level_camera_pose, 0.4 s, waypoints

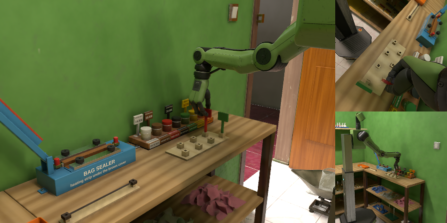R 158 401 1263, 33 87 37, -57 50 -65, 9, tips 15 33 124, 23 57 126, 7 58 125, -10 40 60. Base. Camera 1320, 0 30 95, 100 -1 0
R540600566533587537443550435009t500500500i500500500m500500500r500500500 B500500500

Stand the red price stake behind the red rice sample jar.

R539596567534586537438550440000t500507498i499496499m500496499r500501499
